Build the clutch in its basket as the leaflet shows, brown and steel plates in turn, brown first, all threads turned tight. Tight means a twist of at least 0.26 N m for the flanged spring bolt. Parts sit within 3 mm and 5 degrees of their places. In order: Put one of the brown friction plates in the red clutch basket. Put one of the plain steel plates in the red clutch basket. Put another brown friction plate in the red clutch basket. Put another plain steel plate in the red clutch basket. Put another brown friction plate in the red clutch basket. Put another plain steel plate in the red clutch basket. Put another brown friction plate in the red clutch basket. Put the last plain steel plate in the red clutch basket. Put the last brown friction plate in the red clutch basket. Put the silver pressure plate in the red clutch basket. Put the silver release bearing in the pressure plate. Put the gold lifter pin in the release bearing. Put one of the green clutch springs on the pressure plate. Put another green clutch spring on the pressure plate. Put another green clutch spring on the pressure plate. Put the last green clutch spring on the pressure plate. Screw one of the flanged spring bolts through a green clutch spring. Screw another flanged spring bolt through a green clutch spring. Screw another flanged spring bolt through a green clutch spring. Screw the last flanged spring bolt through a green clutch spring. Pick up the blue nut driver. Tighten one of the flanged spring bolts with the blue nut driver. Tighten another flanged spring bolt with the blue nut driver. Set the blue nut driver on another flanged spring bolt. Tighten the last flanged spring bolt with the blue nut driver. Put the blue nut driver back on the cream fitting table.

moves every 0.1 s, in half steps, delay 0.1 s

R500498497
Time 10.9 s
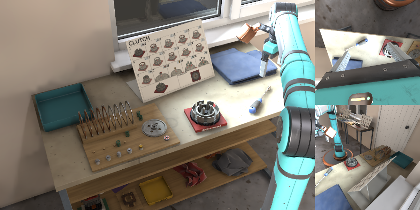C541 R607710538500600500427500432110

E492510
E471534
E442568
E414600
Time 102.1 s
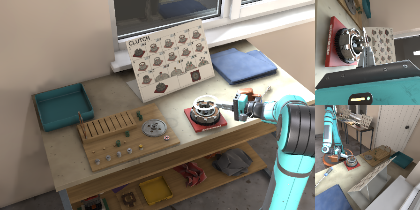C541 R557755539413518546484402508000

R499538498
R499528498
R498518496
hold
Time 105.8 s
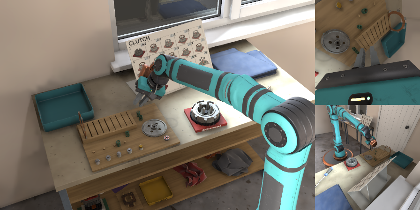C541 R470740525449586509414451485016

R337492478498476457500
R337490477498476456500
R339490477497476456500
R348496479497478460500
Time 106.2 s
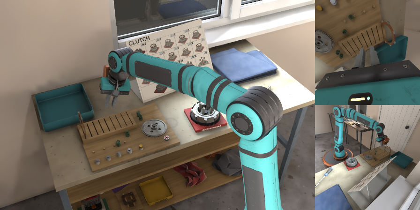C541 R439739522476597502407477472016

R367508482499480464500
R401518486499486474500
R440522490500490483500
R472518495
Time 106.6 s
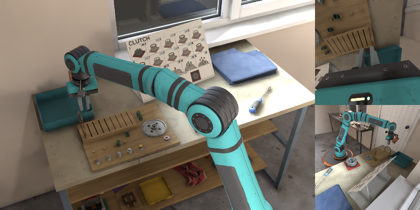C541 R418740519495600500408495462016

R492510499499498497500
hold
R502500501
hold
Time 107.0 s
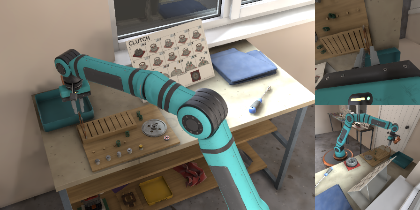C541 R414743518498600499408498460016

hold
hold
hold
R506496502
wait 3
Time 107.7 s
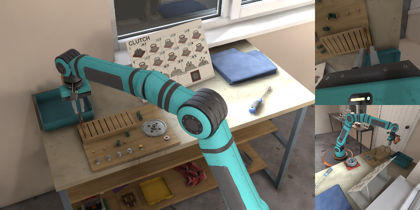C541 R415743519498600499408498460016

R503498499
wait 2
R503504499
R503514499
R503526499
R502534501
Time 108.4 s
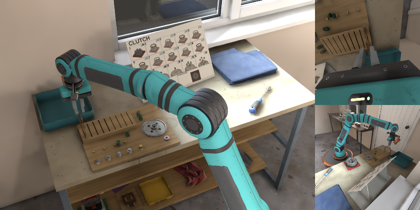C541 R415744519498600499408498460016

R502532501
R502524501
R503514499
hold
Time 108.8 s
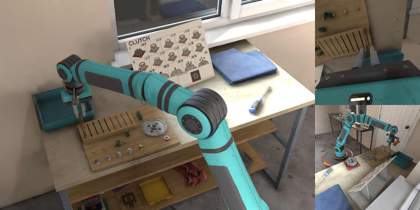C541 R415750519498600499408498460016

hold
hold
R502496501500500500484
hold
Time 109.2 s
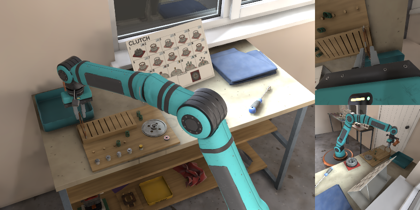C541 R415750519498600499408498460016

hold
hold
R503494499
R503486499
R504474500
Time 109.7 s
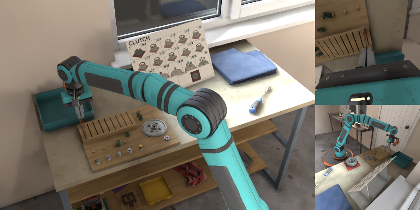C541 R415750519498600499408498460002

R514454502500502504500
R529438504501504509500
R563436510502508516500
R598448515502514525500
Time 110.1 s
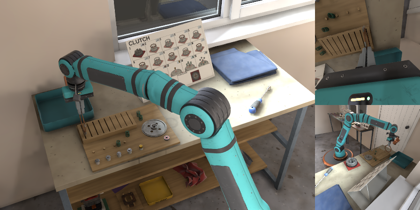C541 R419742519494600499408494462002

R630470521501518535500
R651486524501520541500
R663498524501522545500
R666502525502524545500
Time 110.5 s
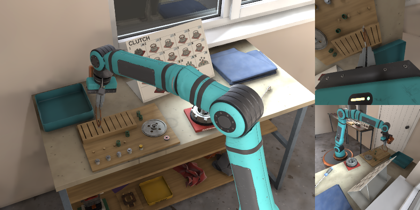C541 R438738523476597501407477471002

R668504525503524547500
R667506524502524546500
R667508523503526546500
R667510521503526546500
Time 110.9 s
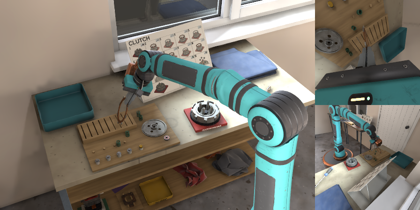C541 R466740527450587507414452483002

R669510523504526545500
R669512521503526547500
R668512523502526547500
R669514522502526546500
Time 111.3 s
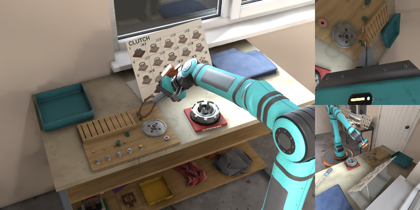C541 R498742531428567518431428496002

R669514523503526548500
R669516521502526550500
R670516522502526550500
R669518522502526550500
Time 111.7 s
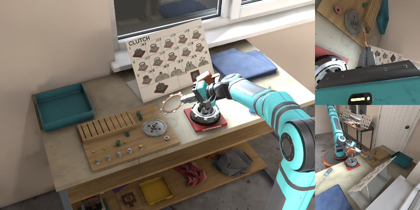C541 R527745535416544531454411504002

R660520521502526548500
R646524519502522546500
R613524515503518536500
R575524511502512524500
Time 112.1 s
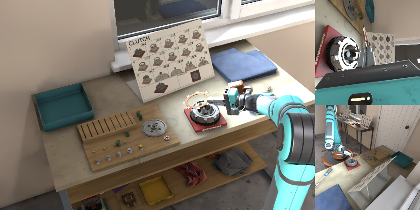C541 R550748538412523542477403507002

R538516506500506513500
hold
hold
hold
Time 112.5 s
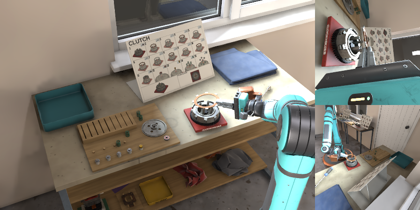C541 R557751540413516546486401508002

R498496496
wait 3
R497498495
hold
hold
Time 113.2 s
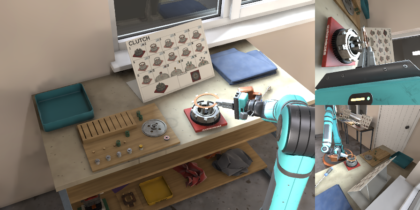C541 R557751539412516546486401508002

hold
R499504498501500502500
R499512498
R499522498502502504500
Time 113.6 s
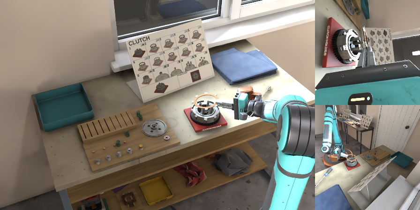C541 R556752539412516546486401507002

R499530498
R501534497
R501532497
R501526497
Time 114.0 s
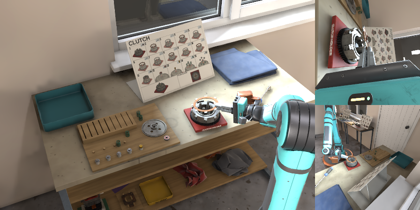C541 R556758539413514546487401507002

R499520498502500499500
R499516498
R499512498
hold
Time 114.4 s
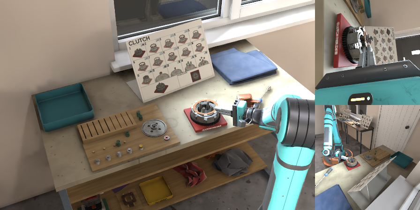C541 R556761540413514547487401506002

hold
hold
hold
R499498498500500500510
R499496498500500500507
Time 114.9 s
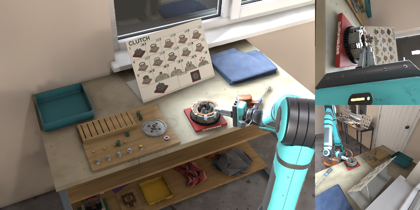C541 R556762539413514547487401506002

hold
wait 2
R503496496
R506494495
R513494491
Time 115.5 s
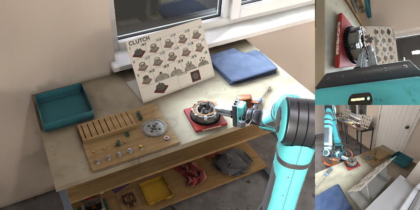C541 R556762540413514547487401507008

R518484486
R523470484
R520448486
R512426487500498496500
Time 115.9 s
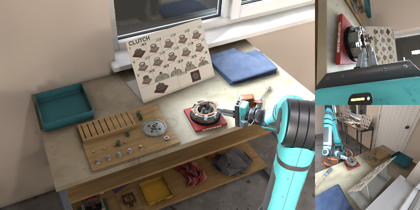C541 R559760538413515547487401506008

R487422488500494487537
R458434487499486471500
R424462484498478455500
R400488484497472440500
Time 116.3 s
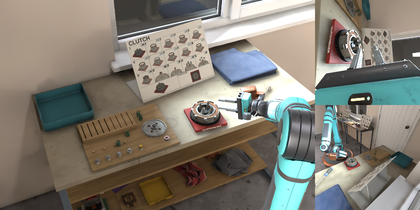C541 R558748536412521544480402506043

R383506483495468431500
R376514482495466428500
R376516481495466428500
R377516481497466428500
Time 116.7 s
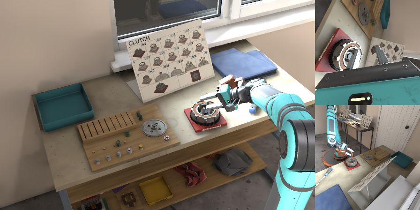C541 R540748534420553527446416502045

R380516482498466428500
R379514483497466430500
R379514484496466429500
R377516483497466429500
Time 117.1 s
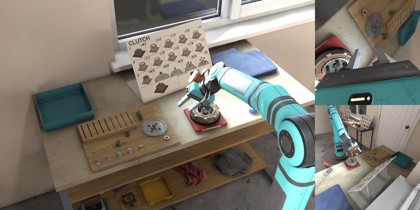C541 R519752531444582512417445490045

R379520483497466429500
R385526483497468434500
R402538487497472444500
R430556490497480460500
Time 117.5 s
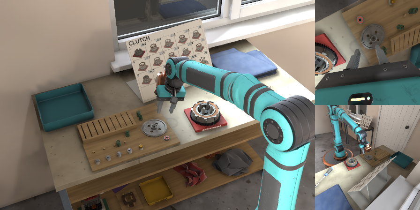C541 R496756528485599502405486471045

R460564493497488476500
R482560496
R494544498
R499524497
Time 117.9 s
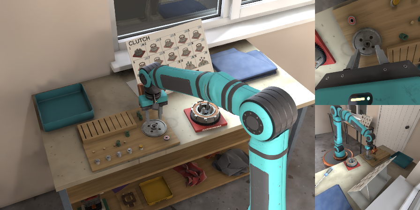C541 R489765527500600500407500464045

R501510498500500500500
hold
hold
hold
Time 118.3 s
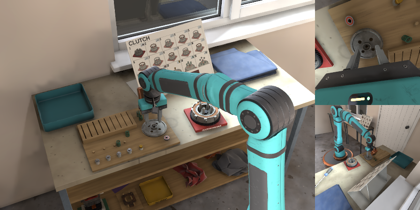C541 R489769527500600500407500464045

hold
hold
R503498499
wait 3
R502504501
R503512499
R503522499
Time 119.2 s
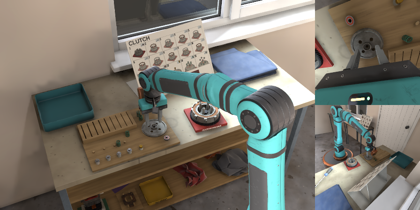C541 R489769527500600500407500464045

R503530499
R503528499
R503522499
R501510498
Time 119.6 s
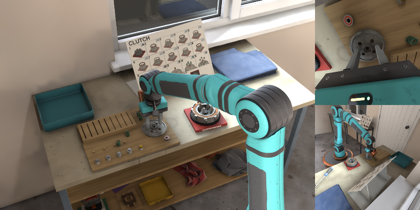C541 R489774528500600500407500464045

hold
hold
hold
R501498498500500500460
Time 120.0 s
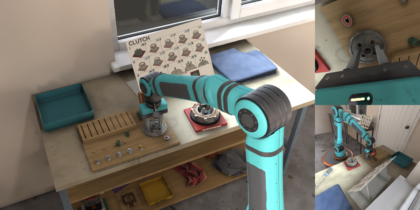C541 R489775528500600500407500464045

R501498498500500500460
R501498498500500500470
hold
R501494498
R501486498
R506466500
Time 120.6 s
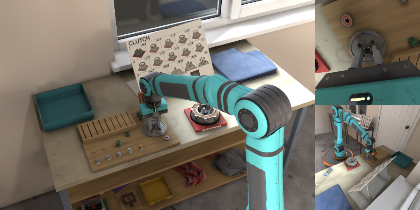C541 R489775527500600500407500464028

R516444504
R541426511
R576418520500502500500
R610420532500504500500
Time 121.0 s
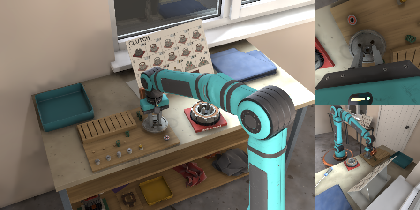C541 R493766529500600500407500464028

R639430540500506500500
R656446545501506498500
R664464547501506498500
R664480547501506498500
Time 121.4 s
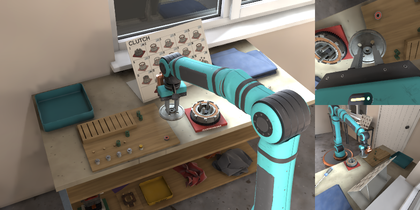C541 R512756534499600500406499467028

R660492546
R637498539501504498500
R604502530
R564504516
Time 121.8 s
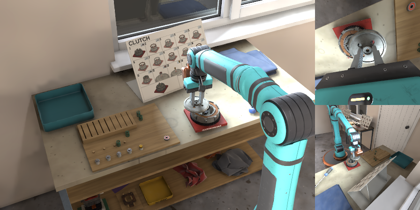C541 R539754542499600499405499470028

R531502508
hold
hold
hold
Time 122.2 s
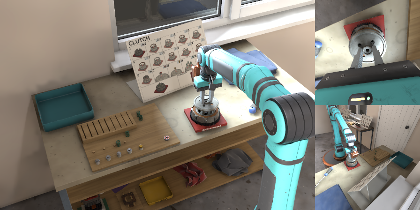C541 R547755545500600500405500470028

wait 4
R499498496
hold
hold
hold
R501498498
R501500498
R501506498
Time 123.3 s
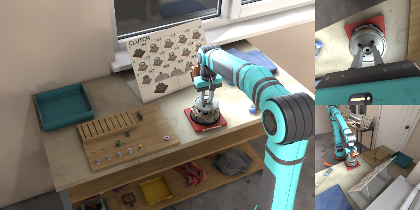C541 R547755545500600500405500470028

R499510497
R499518497
R499522497
R501528498
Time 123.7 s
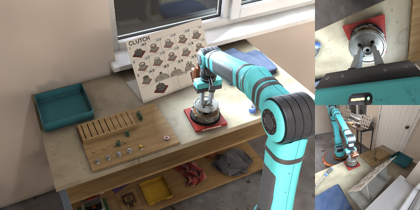C541 R547758545500600500405500470028

R501528498
R501524498
R501516498
R499508497
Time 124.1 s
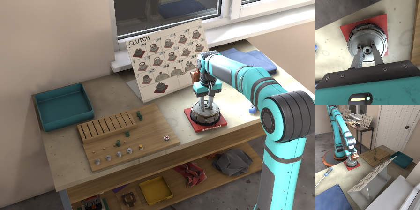C541 R547763545500600500405500470028

hold
hold
hold
R501498498502502501512
hold
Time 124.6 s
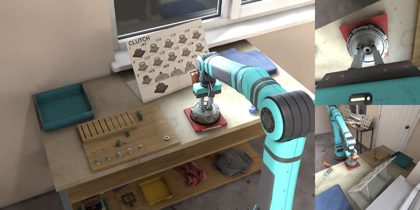C541 R546764545500600500405500470028

hold
R501498498500500500500
R501496498
R501488498
R499478496
